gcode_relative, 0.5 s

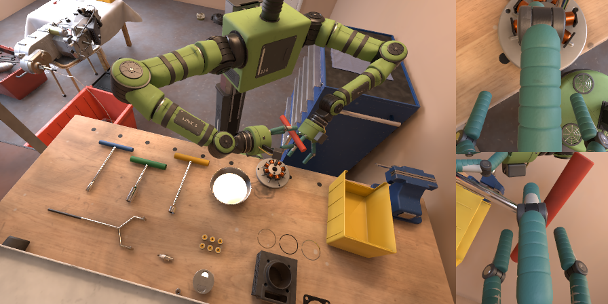R 396 -141 236, 19 96 -18, -82 26 50, 55. L 407 -67 75, 18 -68 -71, -77 -55 33, 102. Camera 629 -560 760, -43 35 -83, 53 85 8

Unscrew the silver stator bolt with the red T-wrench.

T1 G91 G1 X-5.9 Y-39.3 Z-0.2 A-1.5 B1.3 C-0.6 S61.3
